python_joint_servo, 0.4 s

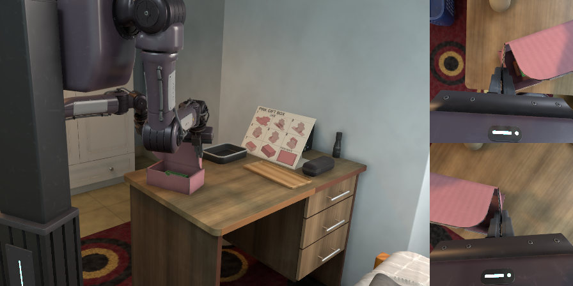R joints 5 -2 -10 88 4 -69 -7, 554 -140 150, 39 6 -92, 22 -98 3, 2. L joints 13 0 -18 79 -16 -68 5, 572 67 151, 36 -14 -92, -47 -88 -4, 2. Torso joints 878. Base. Camera -709 -655 610, 90 32 -29, 35 -94 4
right.servo_j([0.084, -0.031, -0.178, 1.529, 0.068, -1.212, -0.116])
right.gripper.move(0.002)
left.servo_j([0.230, 0.006, -0.306, 1.382, -0.271, -1.187, 0.085])
left.gripper.move(0.002)
torso.move(0.878)
base.move(0.000, 0.000, 0.000)

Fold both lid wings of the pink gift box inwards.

right.servo_j([0.067, -0.004, -0.359, 1.526, 0.398, -1.125, 0.033])
right.gripper.move(0.000)
left.servo_j([0.206, 0.049, -0.496, 1.421, 0.029, -1.157, 0.273])
left.gripper.move(0.000)
